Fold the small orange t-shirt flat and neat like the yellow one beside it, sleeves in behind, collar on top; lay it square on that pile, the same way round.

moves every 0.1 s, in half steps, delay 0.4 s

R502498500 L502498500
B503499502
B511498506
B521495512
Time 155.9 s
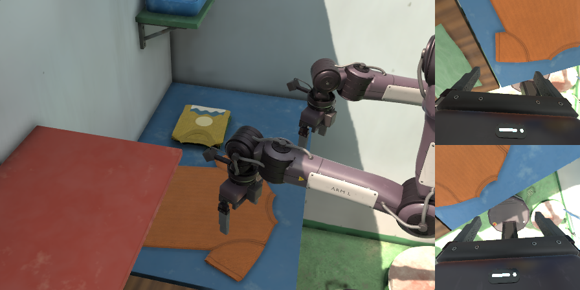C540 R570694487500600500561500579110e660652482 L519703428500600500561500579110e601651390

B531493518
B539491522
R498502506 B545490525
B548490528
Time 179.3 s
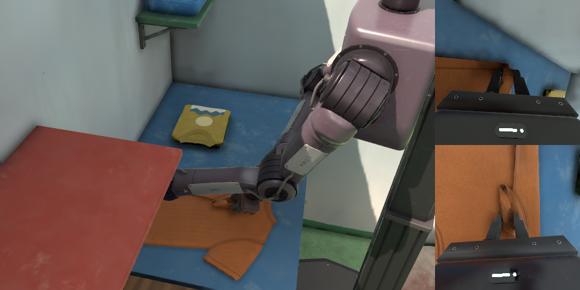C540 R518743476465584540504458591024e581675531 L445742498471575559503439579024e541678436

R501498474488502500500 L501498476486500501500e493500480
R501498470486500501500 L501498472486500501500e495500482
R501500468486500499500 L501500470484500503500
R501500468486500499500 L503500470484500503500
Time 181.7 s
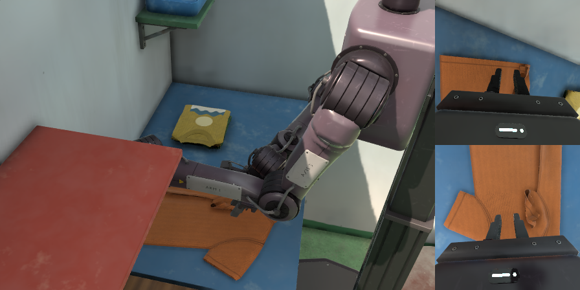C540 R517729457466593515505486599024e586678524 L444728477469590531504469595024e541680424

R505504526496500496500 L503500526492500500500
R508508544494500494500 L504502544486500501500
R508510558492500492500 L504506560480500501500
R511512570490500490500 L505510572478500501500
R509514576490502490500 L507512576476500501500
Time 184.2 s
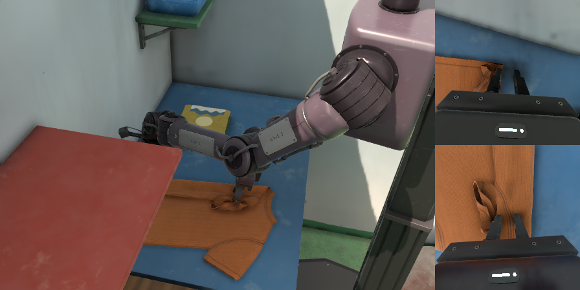C540 R520745484480598501505500600024e610684527 L445744505468595502504500600024e523667441

R501498472 L501500474
R501500472 L501500476
R501500472 L501498476
R499498472 L501498474
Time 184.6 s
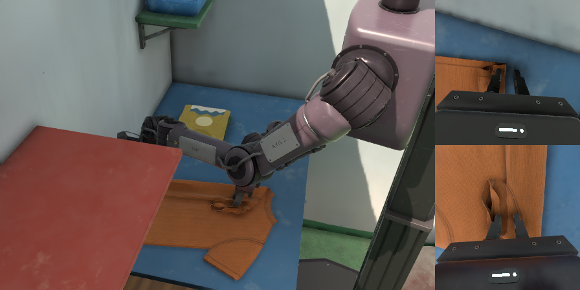C540 R520745479480598501505500600024e608684526 L444744500468595502504500600024e524669438

R501498474 L501498476
R501498474 L503500476
R501498474 L501498478
R501500478 L501498478
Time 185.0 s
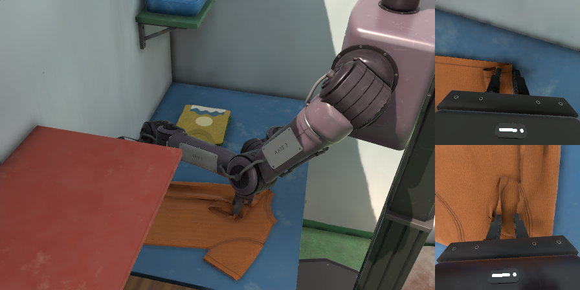C540 R519745472480598501505500600024e605684524 L444744495468595502504500600024e525671433

R501498478 L501498480
R501498480 L501498480
R501500482 L501498482
R501500482 L501498482
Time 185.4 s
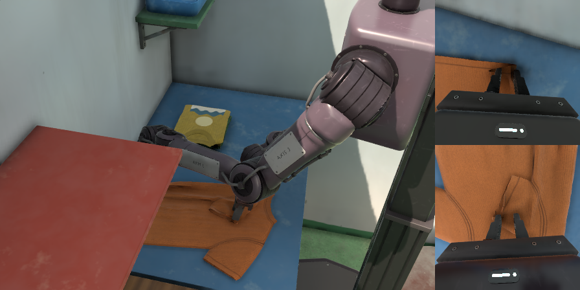C540 R519745467480598501505500600024e602683522 L444744489468595502504500600024e527673429

R501498484 L501496484
R502496488 L501496484e496498488
R502484490 L501484484
R502470490 L501466486
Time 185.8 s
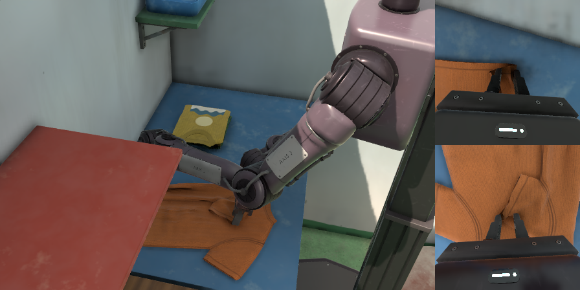C540 R519745462480598501505500600024e600683519 L444744485468595502504500600024e528674426

R502456490 L504450488
R502448492 L502440488
R502452496 L502446490
R502464498 L502460494
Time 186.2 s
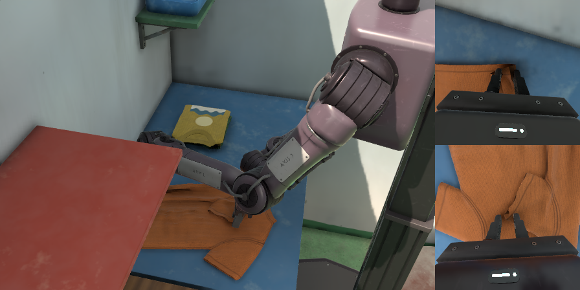C540 R519743459480598501505500600024e599683518 L444742481468595502504500600024e528674423

R502480500 L502478498
R502494500
hold
hold
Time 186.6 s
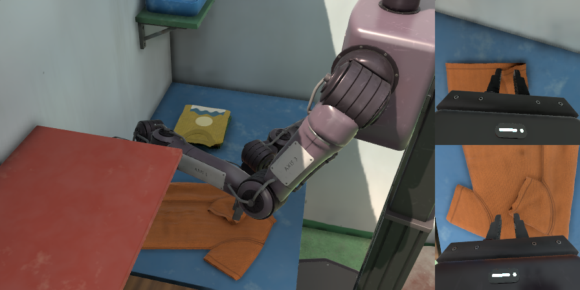C540 R519732457479598501505501600024e598682517 L444730479468595502504500600024e531676421

L502504504500498502538
L502514506
L502524508502496500500
L502532510504496500500
L504534510
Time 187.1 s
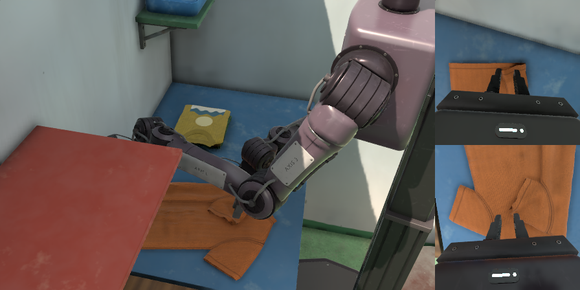C540 R519732457480598501505500600024e598682517 L444729479468595502504500600024e531676421

L504530508502498502500
L502526504
L502524500
L504522500
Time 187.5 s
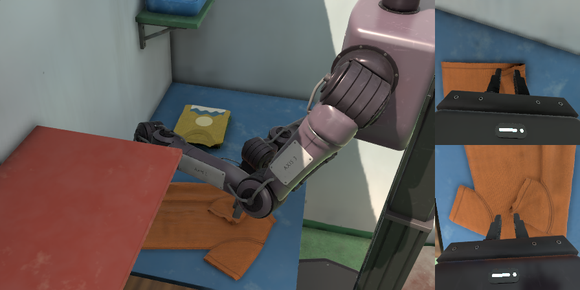C540 R519732457480598501505500600024e598682517 L444735480468595502502498600024e530675422

L504520500
L502516500
L502510502
hold
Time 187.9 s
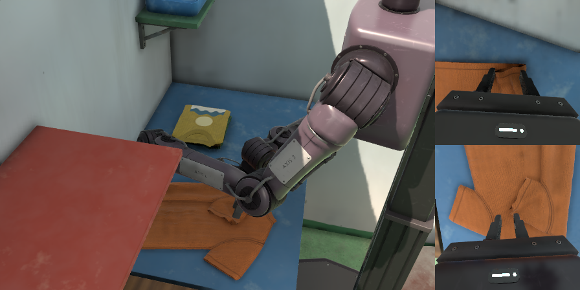C540 R519732457480598501505500600024e598682517 L444742481467594503501497600062e530675422

hold
hold
hold
L502500500
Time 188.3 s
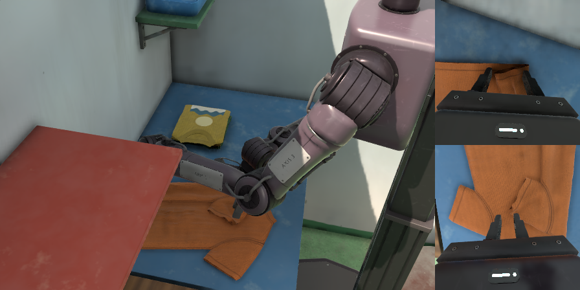C540 R519732457480598501505500600024e598682517 L444745481467594503501497600062e529675423

L502502500
L502504502
L502504502
L502504500
L504504500
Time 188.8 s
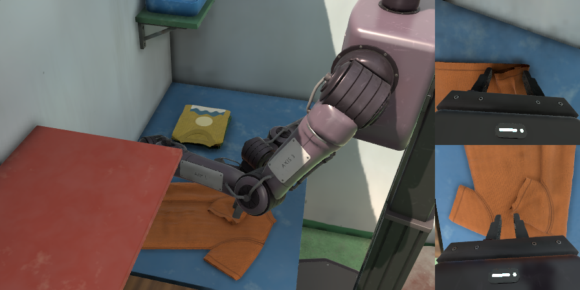C540 R519732457480598501505500600024e598682517 L444746481467594503501497600062e529675423

hold
L502506500
hold
hold
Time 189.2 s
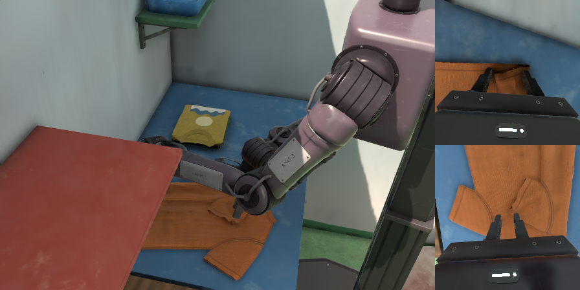C540 R519732457480598501505500600024e598682517 L444746481467594503501497600062e529675423

L504506502500500500524
L504504506
L504504510
L505504514
L505504514
L504504512
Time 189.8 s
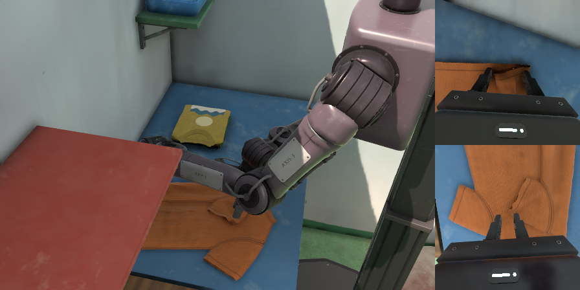C540 R519732457480598501505500600024e598682517 L444746482467594503501497600062e529675423

L505504514
hold
hold
hold
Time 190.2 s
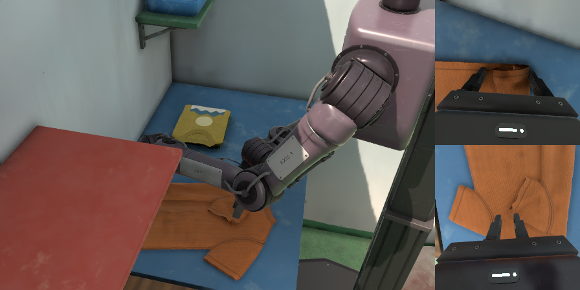C540 R519732457480598501505500600024e598682517 L444746485467594502501498600086e528674425

hold
R502492502 L504488502
R502486502 L504470502
R502478500 L502446500
R502470500 L502428500
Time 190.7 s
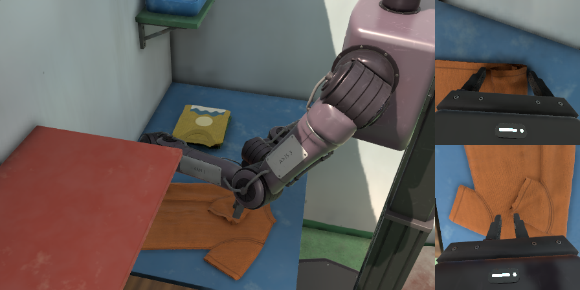C540 R519732457480598501505500600024e597682517 L444746486467594502501498600086e528674426

R504466500 L502420500
R502468500 L502424502
R502476502 L502440502
R502484502 L502460502
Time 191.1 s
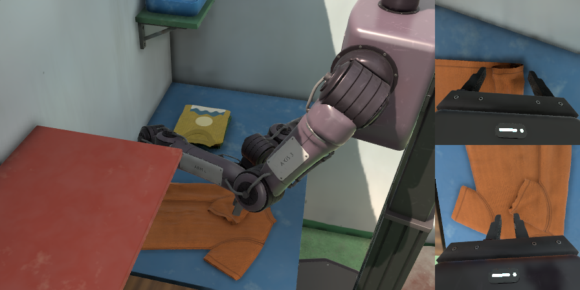C540 R519727457480598501505500600024e597682517 L444736486467594503501497600086e529675424

R502492502 L502478500
R502496500
hold
hold
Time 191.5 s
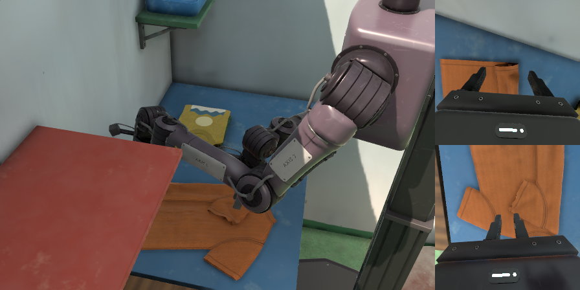C540 R519722457480598501505500600024e597682517 L444724486467594503501497600086e530675425

hold
B500499505
B500497515
B500494526
B500492536
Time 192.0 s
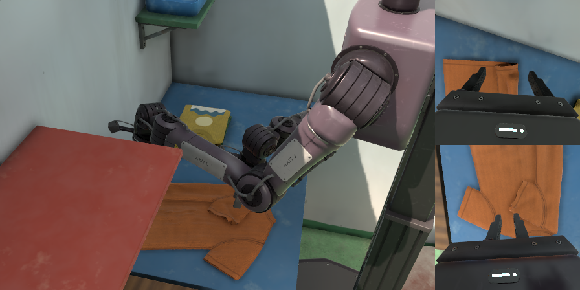C540 R519722457480598501505500600024e597682517 L444722486467594503501497600086e530675426

B501491545
B501489553
B501487560
B501486566
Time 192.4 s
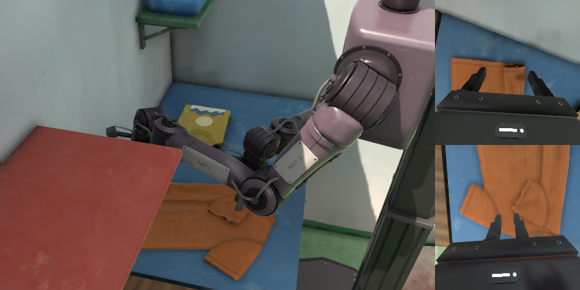C540 R520722453480598499498500600024e594682518 L443722476467594500494497600086e534675422

B501485571
B501485575
B501484577
B501484578
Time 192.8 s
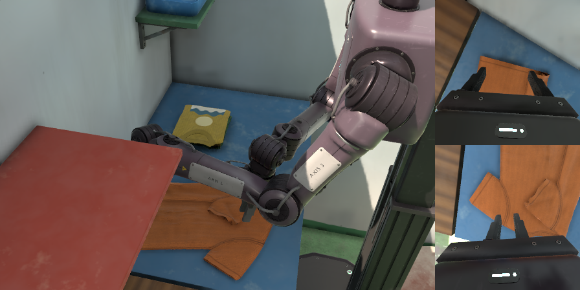C540 R524722444480598496482500598024e588682519 L445722455467594495478497598086e541675417

B501484577
B501485574
B501485570
B501486566
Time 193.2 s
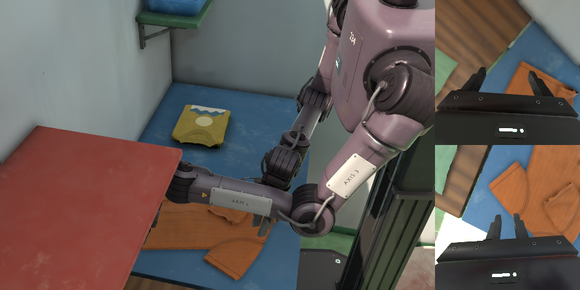C540 R534722430482598491457500590024e575682520 L455722420469594487454497588086e560675408

B501488560
B500489551
B500491543
B500493534
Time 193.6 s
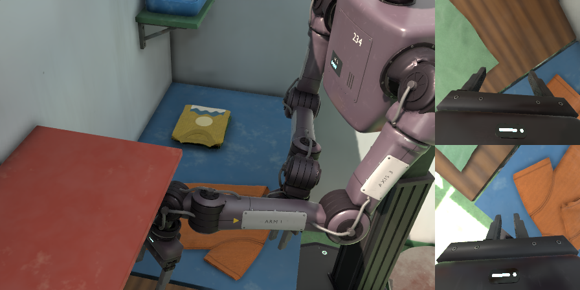C540 R544722422484598488440500580024e567682518 L468722397472594481437497578086e571675405

B500495524
B500497513
hold
hold
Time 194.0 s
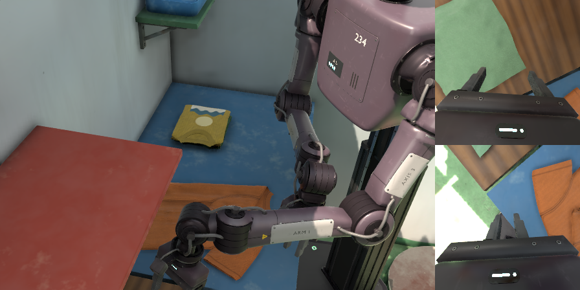C540 R553722417486598485428500570024e559682515 L482722380476594477425497566086e585675405

R496498508500502500516 L502498504500502500460 B500500500
R491498514 L504498504500502500460
R481498525500504500500 L504498506500504498460
R471500535500506502500 L504498508500506498500
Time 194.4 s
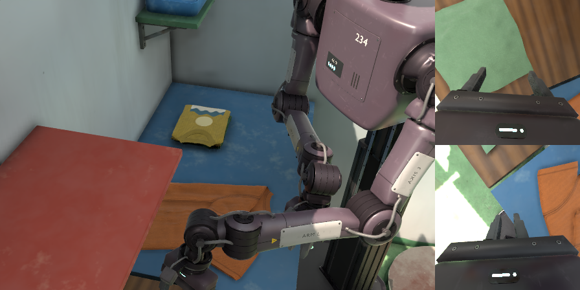C540 R554722417486598485426500568024e558682514 L484722377476594477424497565086e586675405

R464500543498508502500 L504498510502508496500
R456500550498510500500 L506498510502510496462
R448498556500512500500 L508498512500512496500
R444498558500512502500 L510498512502512496500
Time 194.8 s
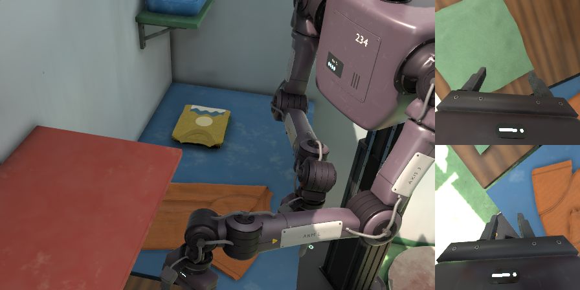C540 R550722421486598485429500570040e557683519 L485722378477595477426498567078e586676406

R438500560500514502500 L510498512502512496500
R434500562500514502500 L509498514502512496500
R432498563500514502500 L509498514502512496500
R430498561500516502500 L511498514502512494500
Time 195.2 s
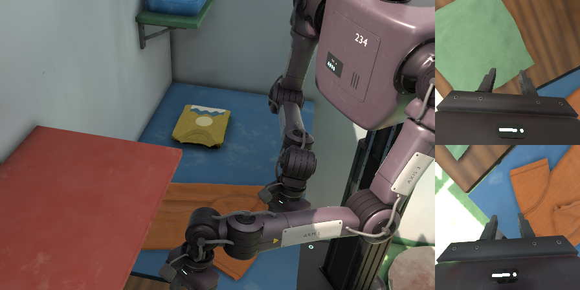C540 R540721431484598486434500575040e557684527 L486722380478595480431499572046e586676407

R430500557500516502500 L513500518502514494500
R430500553500516504500 L515500519502514496500
R430500547500516504500 L519500523502514494500
R431498539500514502500 L523502529502516494500
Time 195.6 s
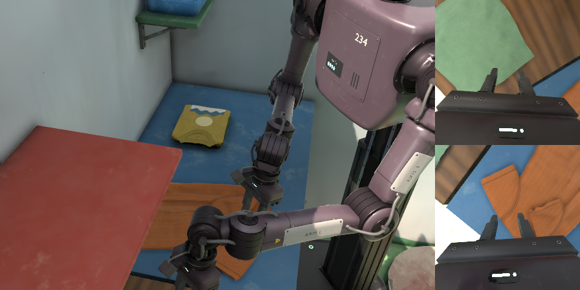C540 R525721445482598487443500582040e558684537 L488722382479596484438500579040e587677409

R435498526498514502500 L525502533502518494500
R439500518498514502500 L529504537502520492500
R438500508500514502500 L530504541502520492500
R436500500500514502500 L532508543504520492500
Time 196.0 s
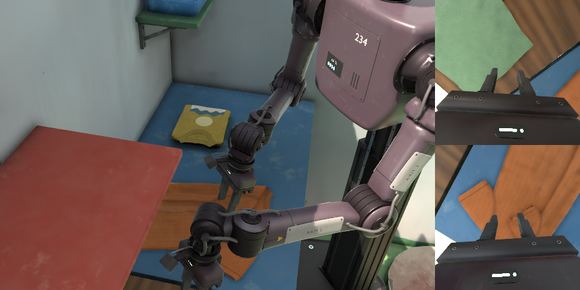C540 R509722455479597489453499588040e560684542 L491722387482598487447501585040e587678412

R434502492500516502500 L532508543504520492500
R429506487500516502500 L534508545502520492500
R425508485498516504500 L536508547502520492500
R425510481498516504500 L536508547504520492500
